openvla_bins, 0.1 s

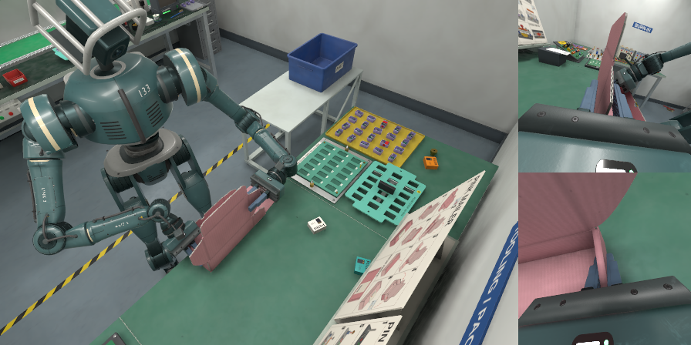R -184 279 1015, 56 79 24, -63 60 -50, 9. L -36 100 1006, -66 59 -47, -75 -49 44, 25. Base. Camera 1755, -6 -67 -74

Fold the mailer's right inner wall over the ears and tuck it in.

128 128 128 128 128 128 17 137 121 134 128 128 128 59 128 128 128
